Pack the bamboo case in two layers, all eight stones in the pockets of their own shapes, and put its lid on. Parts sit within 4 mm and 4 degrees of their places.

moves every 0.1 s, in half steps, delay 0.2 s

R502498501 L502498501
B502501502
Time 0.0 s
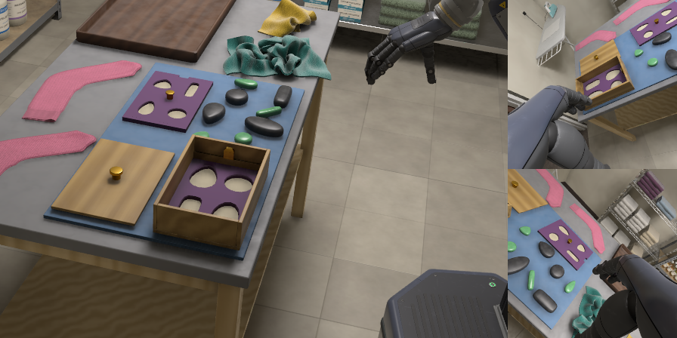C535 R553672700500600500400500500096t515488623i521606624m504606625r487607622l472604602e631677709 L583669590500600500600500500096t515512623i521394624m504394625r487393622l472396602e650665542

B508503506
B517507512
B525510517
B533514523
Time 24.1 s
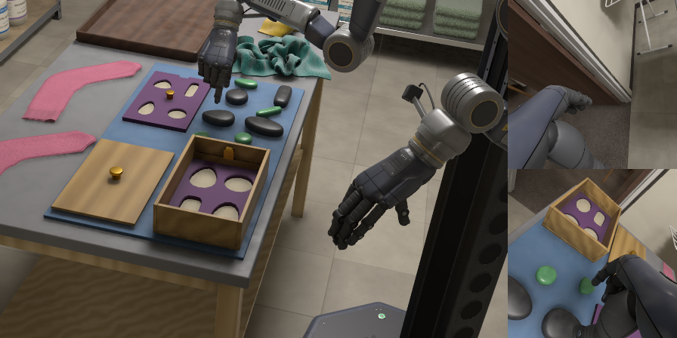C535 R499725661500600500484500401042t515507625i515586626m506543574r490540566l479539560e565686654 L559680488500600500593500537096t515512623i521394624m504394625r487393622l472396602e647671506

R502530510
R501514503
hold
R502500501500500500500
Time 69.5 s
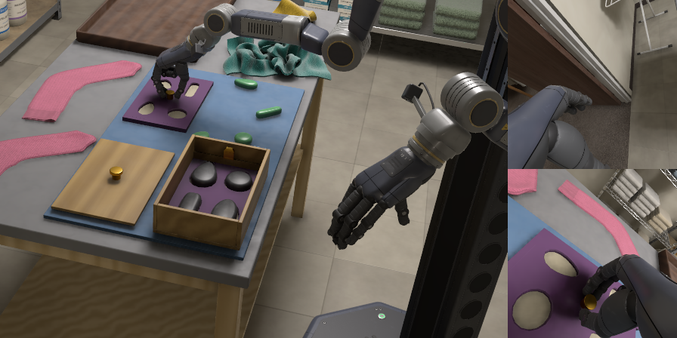C535 R467742684500600500402500522014t515532624i524561626m506561625r490540566l478539559e566686653 L559680488500600500593500537096t515512623i521394624m504394625r487393622l472396602e647672506

Rt501510496i499494498m500495497r500500498l501500498
Rt502520492i498491496m500492495r500500497
Rt502522492i498490496m500490495r500500497l501500497
Ri498490497r500500497
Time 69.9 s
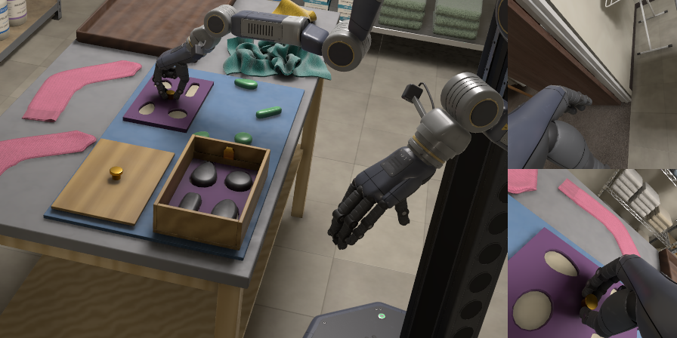C535 R467742684500600500402500522009t515534623i523558625m506559624r490540564l479539558e566686653 L559680488500600500593500537096t515512623i521394624m504394625r487393622l472396602e647672506

Rt502519493i498490497r500500497l501500497
Rm499490496r500500497
R500496500r500500497l500500498
Rr500500497l500500498
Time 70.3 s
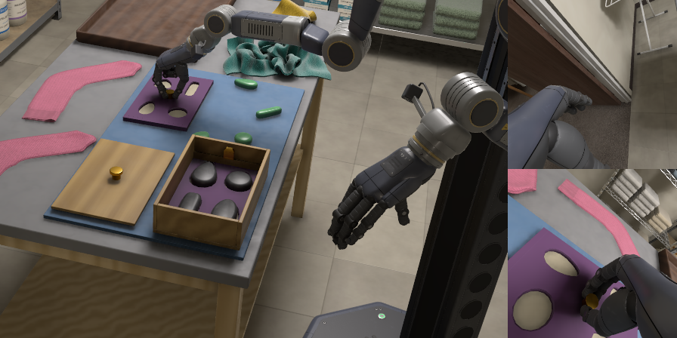C535 R467742684500600500402500522008t516535623i523558625m506559624r490540561l480539555e566686653 L559680488500600500593500537096t515512623i521394624m504394625r487393622l472396602e647671506

hold
hold
R502482501r499501498l500501499
R503462497
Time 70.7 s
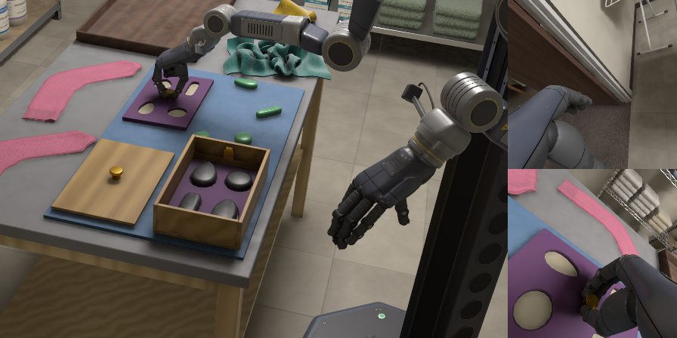C535 R467741684500600500402500522008t516535623i523558625m506558624r491540558l479539553e566686653 L559680488500600500593500537096t515512623i521394624m504394625r487393622l472396602e647672506

R508440488
R512424475
R518424456t501519493r500502499l500501499
R524434438
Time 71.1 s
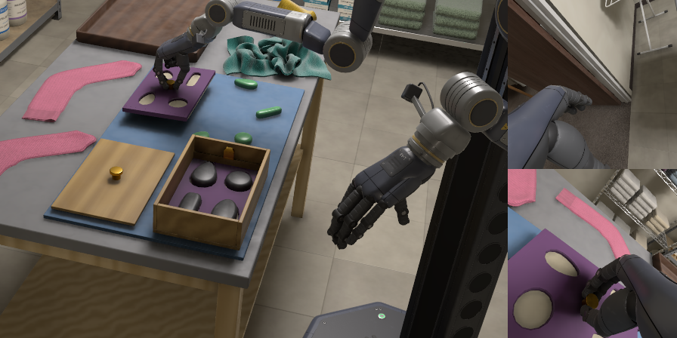C535 R468730681500600500402500522008t516535623i523558625m506558624r490541557l479540552e567686652 L559680488500600500593500537096t515512623i521394624m504394625r487393622l472396602e647672506

R530452426
R532466420
R534478417
R535488415
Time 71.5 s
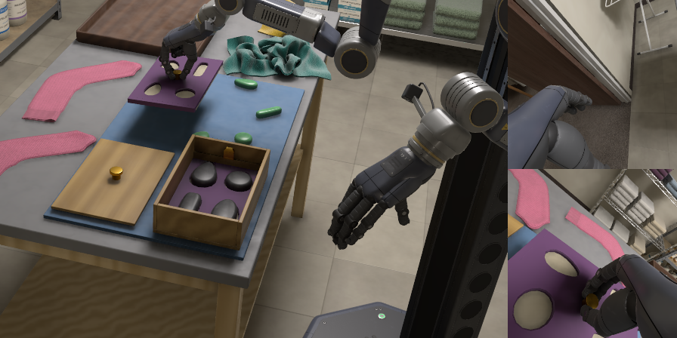C535 R474719665500600500402500522008t515535623i523558625m506558624r490543556l478541551e574688648 L559680488500600500593500537096t515512623i521394624m504394625r487393622l472396602e647671506

R534494412
R533496414
R533498414
R536500413
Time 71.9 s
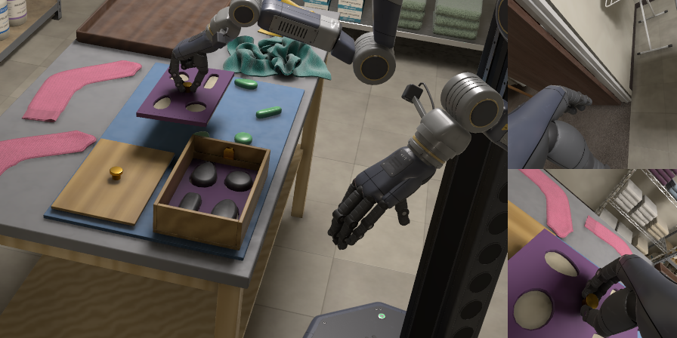C535 R481717646500600500402500522008t515535623i523558625m506559624r490543556l478541551e582688644 L559680488500600500593500537096t515512623i521394624m504394625r487393622l472396602e647671506

R536498413
R535498415
R535498415
R535498415
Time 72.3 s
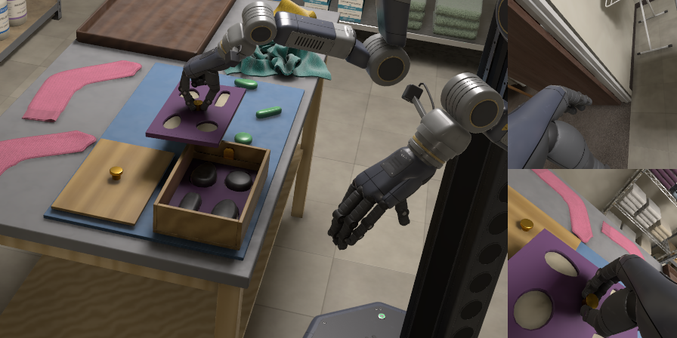C535 R488717627500600500402500522008t515535623i523558625m506559624r490543556l478541551e586688645 L559680487500600500593500537096t515512623i521394624m504394625r487393622l472396602e647671506

R533498414
R533500414t500518493l500501500
R533500418
R530498426
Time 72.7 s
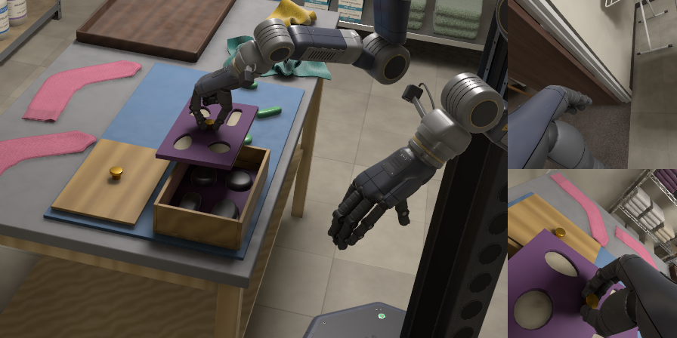C535 R496717607500600500402500522008t515535623i523558625m506559624r490543556l478541551e584688646 L559680487500600500593500537096t515512623i521394624m504394625r487393622l472396602e647671506

R524498443
R517498464
R508498482
hold
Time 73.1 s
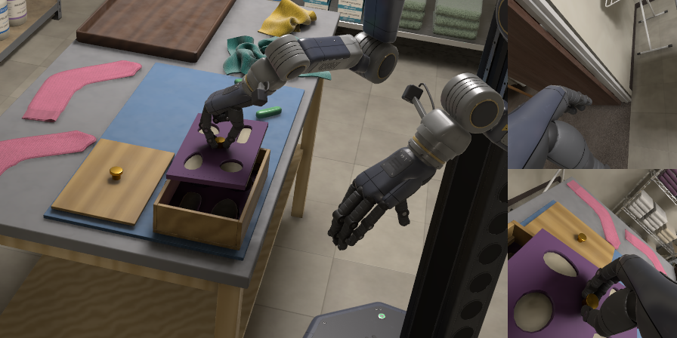C535 R501718594500600500402500522008t515535623i523558625m506559625r490543556l478542551e578688645 L559680487500600500593500537096t515512623i521394624m504394625r487393622l472396602e647671506

hold
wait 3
R500498504
hold
hold
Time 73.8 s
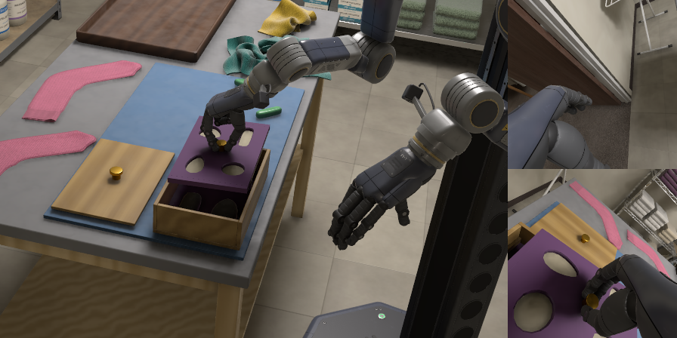C535 R501718593500600500402500522008t515535623i523558625m506559625r490543556l478542551e577688645 L559680487500600500593500537096t515512623i521394624m504394625r487393622l472396602e647672506

hold
R500498487503502497500
R496500472506504496500e442494491
R494506460507502494500e432490486
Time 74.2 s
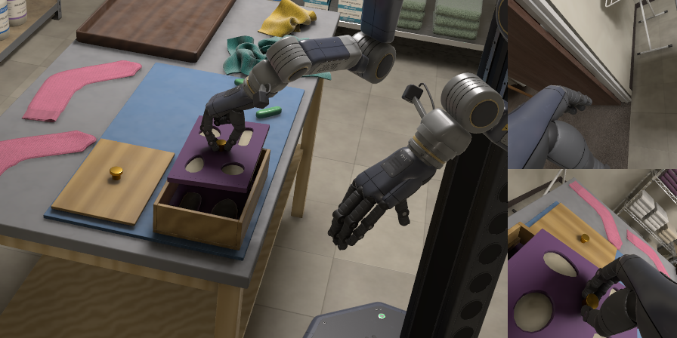C535 R501718592501600501403501523008t515535623i523558625m506559625r490543556l478542551e575688645 L559680487500600500593500537096t515512623i521394624m504394625r487393622l472396602e647672506

R494512460508502493500
R498516475504502495500
R501520494
R500518500
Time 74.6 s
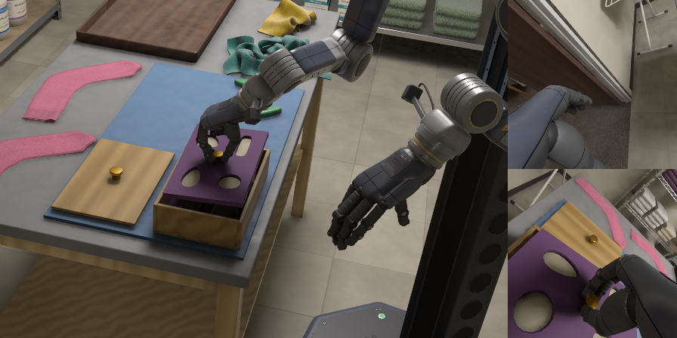C535 R499720585505600506403503525008t515535623i523558625m506559625r490543556l478542551e563686641 L559680487500600500593500537096t515512623i521394624m504394625r487393622l472396602e647671506

R496512500
R493506497
R495504497499500502500
R498506499
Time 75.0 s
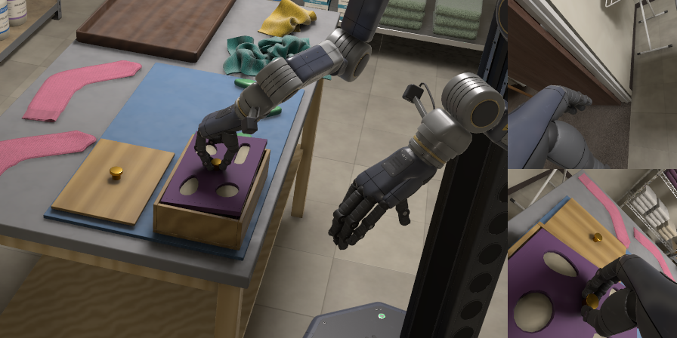C535 R499724584505600506403503525008t515535623i523558625m506559625r490543556l478542551e563686641 L559680488500600500593500537096t515512623i521394624m504394625r487393622l472396602e647672506

R502512501498500504500
R503518503497500507500
R505522504496500509500
R506526505497500507500
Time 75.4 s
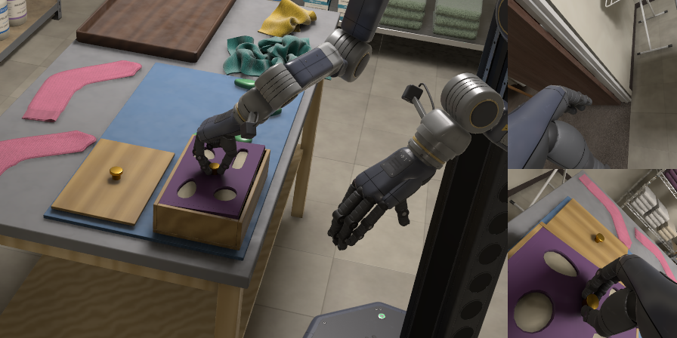C535 R498727584502600505403501525008t515535623i523557625m506559625r490543556l478542551e565686642 L559680487500600500593500537096t515512623i521394624m504394625r487393622l472396602e647672506

R506524505497500507500
R505520504497500505500
R503516503t501513496i499492497m500493497
Rt500505499i500497499m500497499
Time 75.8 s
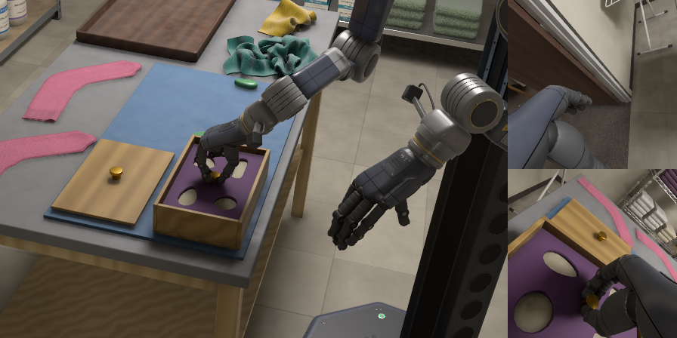C535 R499732584497600502403496525008t514535623i523557625m506559625r490543556l478542551e570687643 L559680487500600500593500537096t515512623i521394624m504394625r487393622l472396602e647672506

Rt500499500i500501500m500501500
R502498501t500498500i499503500m500502500
Rt500497500i499503500m500503500
Rt500497500i500504500m500504500
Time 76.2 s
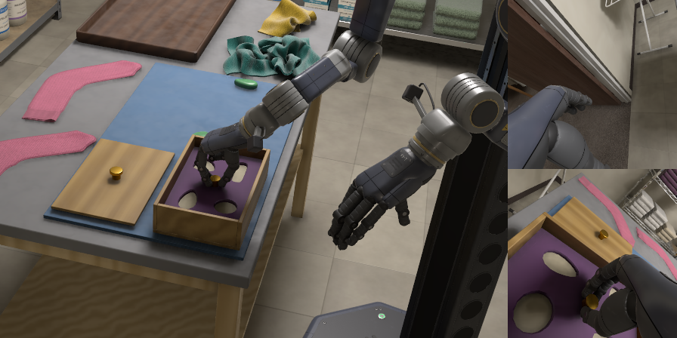C535 R499734584497600502403496525012t514533624i523559625m506560625r490543556l478542551e570687643 L559680487500600500593500537096t515512623i521394624m504394625r487393622l472396602e647671506

Rt500491500i500510500m500509500r500499502l501498502
Rt501493500i501508500m500507500r500498506l501497504
Rt501495501r500499504l500499504
Rr500499503l500499503
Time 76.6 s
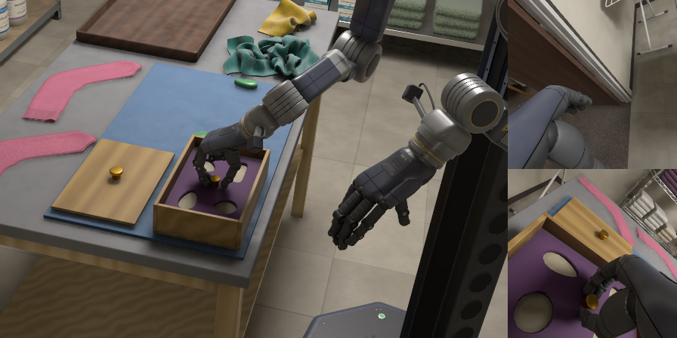C535 R499733584497600502403496525027t514526624i523568625m506568625r490541559l478540553e570687643 L559680487500600500593500537096t515512623i521394624m504394625r487393622l472396602e647672506

Rr500500502
R501498503l501500502
Rr500500502l501500502
R501496503r500500502
Rr500500502l500500502
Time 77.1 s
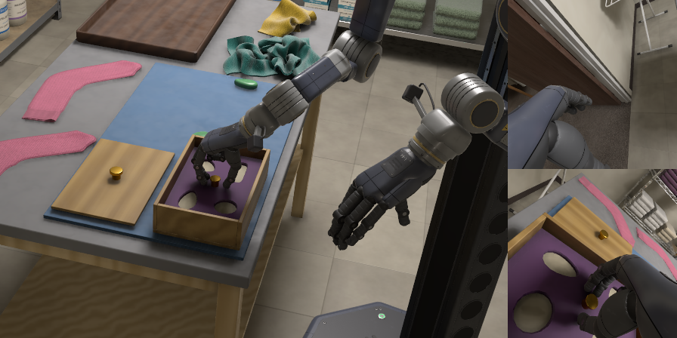C535 R499733584497600502403496525030t515524625i524569625m506569625r490541563l479539557e570687643 L559680487500600500593500537096t515512623i521394624m504394625r487393622l472396602e647672506

R501496503r500500502
Rl500500502
Rr500499501
hold
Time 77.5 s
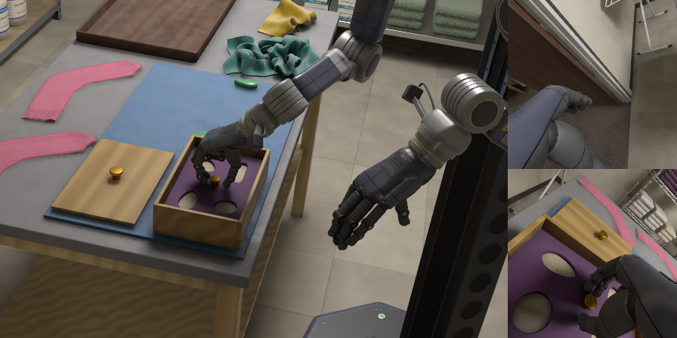C535 R499733584497600502403496525030t515524625i524569625m506569625r490541565l478539560e570687643 L559680487500600500593500537096t515512623i521394624m504394625r487393622l472396602e647672506

R501498503
R504486506499502502500
R506472516499504502500t500499500i500501500m500502500
R512464536500508500500
R521464560501514498500i500501500
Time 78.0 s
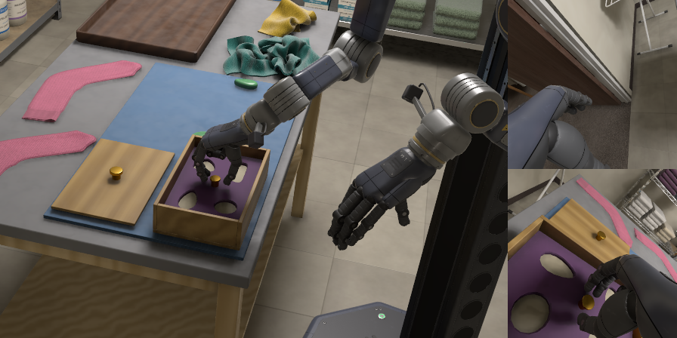C535 R499730585496600502404495526030t515524625i524569625m506570625r490540566l478539560e571687644 L559680487500600500593500537096t515512623i521394624m504394625r487393622l472396602e647672506

R526470582500518500500t500499500
R529480595498522499500
R531488600499524497500
R531494600501524498500
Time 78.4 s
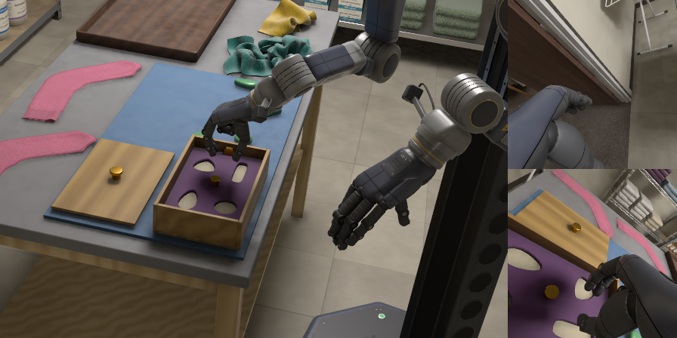C535 R504723602497600502408496539033t515523625i524570625m506571625r490540566l478539560e585688647 L559680487500600500593500537096t515512623i521394624m504394625r487393622l472396602e647672506

R531498600500524500500
R533500601500524500500
R533500601500524500500
R531500600500524500500
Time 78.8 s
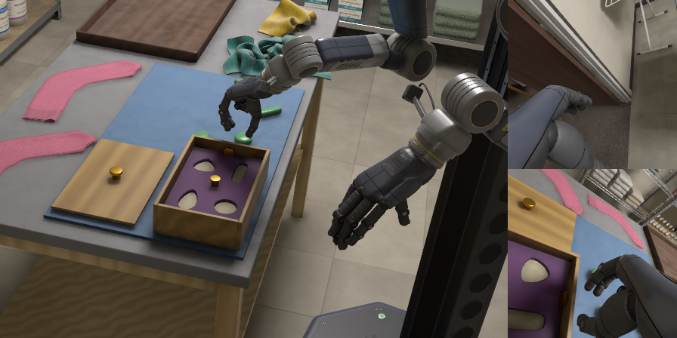C535 R511723624498600502416498555033t515523625i524570625m506571625r490540566l478539560e603685646 L559680487500600500593500537096t515512623i521394624m504394625r487393622l472396602e647671506

R531500600499524497500e553478476
R531500600499524497500
R531502600500524500500
R531506600500524500500
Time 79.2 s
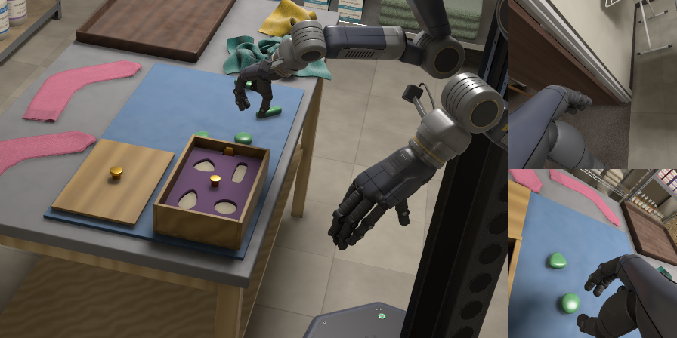C535 R518723645500600501428499569033t515523625i524570625m506571625r490540566l478539560e615680642 L559680487500600500593500537096t515512623i521394624m504394625r487393622l472396602e647671506

R533512601500524500500
R533518597500522500500
R527526585500520500500
R521532569500516500500
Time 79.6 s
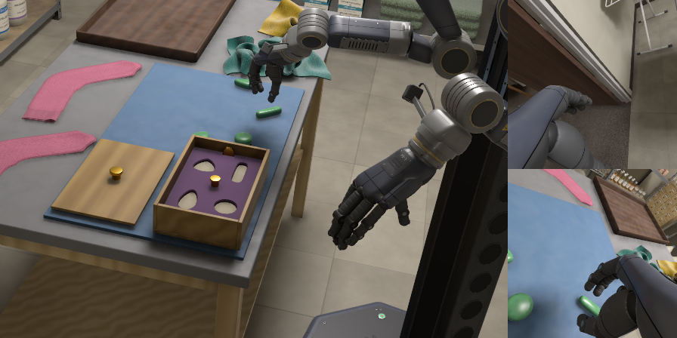C535 R525725667500600500441500581033t515523625i524570625m506571625r490540566l478539560e620677636 L559680487500600500593500537096t515512623i521394624m504394625r487393622l472396602e647671506

R513532543500510500500
R507528519
R504516506500502500500
hold
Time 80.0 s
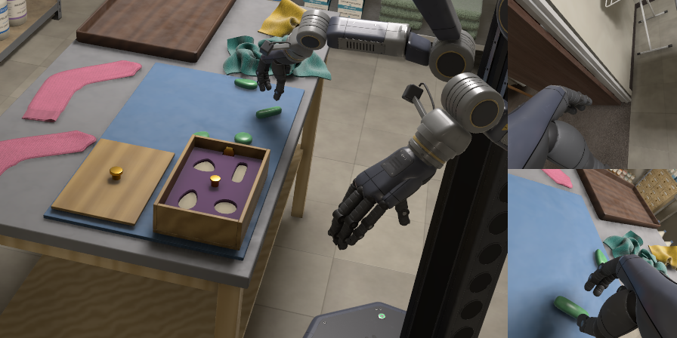C535 R528732677500600500448500585033t515523625i524570625m506571625r490540566l478539560e619678634 L559680488500600500593500537096t515512623i521394624m504394625r487393622l472396602e647671506

hold
R500500500
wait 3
R500500500
hold
hold
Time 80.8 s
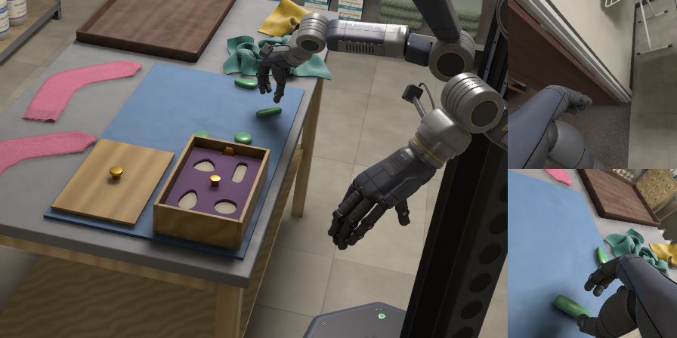C535 R528733677500600500448500585033t515523625i524570625m506571625r490540566l478539560e619678634 L559680487500600500593500537096t515512623i521394624m504394625r487393622l472396602e647671506

hold
R501514503
R502528501
R502540501
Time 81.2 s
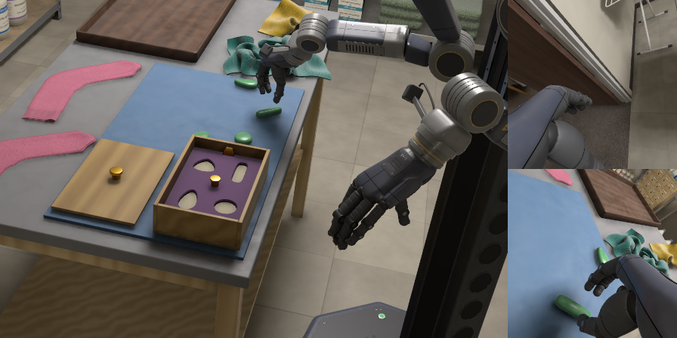C535 R528734677500600500448500585033t515523625i524570625m506571625r490540566l478539560e618678634 L559680487500600500593500537096t515512623i521394624m504394625r487393622l472396602e647671506

R502544501t500505500i500496500m500496500
R501538503t500513500i500488500m500489500
R499526502m500489500
R501514503t500501500i500497500m500498500
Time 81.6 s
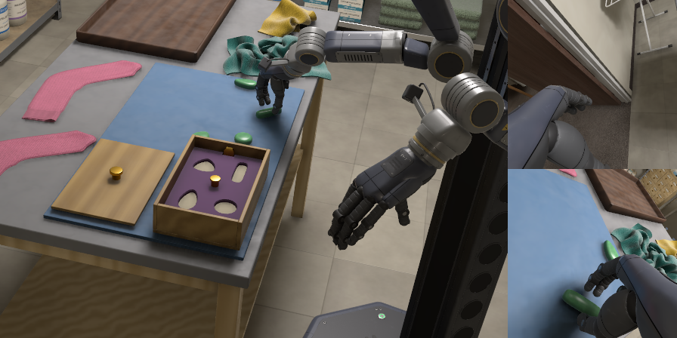C535 R528742677500600500448500585024t515528625i524566625m506567625r490540566l478539560e618678635 L559680487500600500593500537096t515512623i521394624m504394625r487393622l472396602e647671506

Rt501506498i499499499m500500499l501500499
Rt502513495i499496498m500497498r500500497l501500497
Rt502517494i498493497m500493497
R502500501i499492497r500500497l501500497
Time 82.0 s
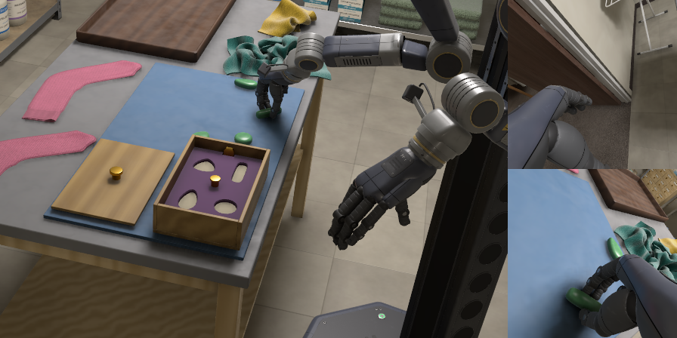C535 R528744677500600500448500585016t515532624i524563625m506564625r490540565l479539559e617679635 L559680487500600500593500537096t515512623i521394624m504394625r487393622l472396602e647671506

Ri499491497m500492497r500500497l501500497
hold
Rr500500497l500500498e503500508
Rr500501497l500500498e505500518
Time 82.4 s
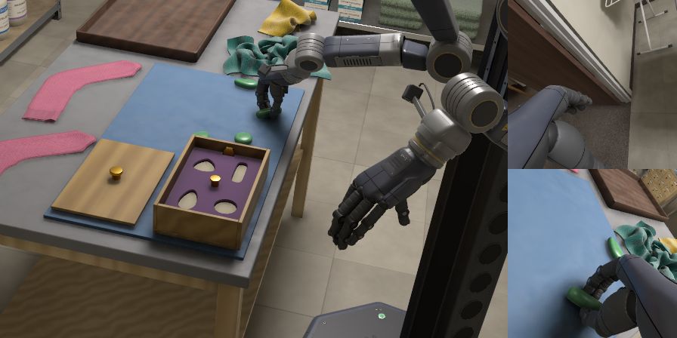C535 R528744677500600500448500585015t515533624i524563625m506563625r490540561l479539555e617678635 L559680487500600500593500537096t515512623i521394624m504394625r487393622l472396602e647671506

Re507500523
R499496502r500501498l500501498
R500482500e506498511
R499462497500498500500
